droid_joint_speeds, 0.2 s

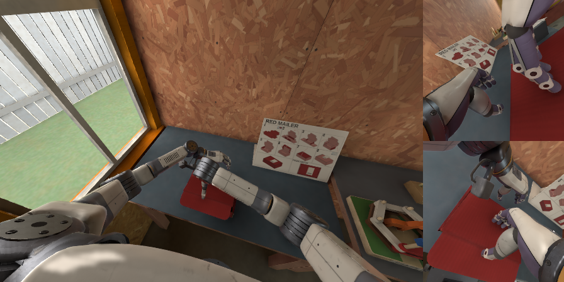R joints 42 -1 -75 91 23 -100 82, 406 124 123, -33 3 -94, 94 -9 -33, 77, tips 15 2 125, 21 92 126, 4 95 125, -13 92 123, -28 92 108. L joints 35 29 -48 67 104 -51 -74, 564 90 73, 3 -38 -93, -30 88 -37, 52, tips 15 -13 124, 21 -80 126, 4 -80 125, -13 -81 122, -27 -83 109. Torso joints 835. Camera 127 23 748, 67 20 -72, 28 -96 0

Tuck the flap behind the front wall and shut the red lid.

[0.00, -0.01, 0.00, 0.06, 0.00, -0.06, 0.02, 0.00, 0.000, -0.008, -0.003, 0.000, 0.025, -0.008, 0.000, 0.039, -0.012, 0.000, 0.015, -0.003, 0.008, 0.016, -0.008, 0.00, 0.00, 0.00, 0.00, 0.00, 0.00, 0.00, 0.45, 0.000, 0.000, 0.000, 0.000, 0.000, 0.000, 0.000, 0.000, 0.000, 0.000, 0.000, 0.000, 0.000, 0.000, 0.000, 0.000]
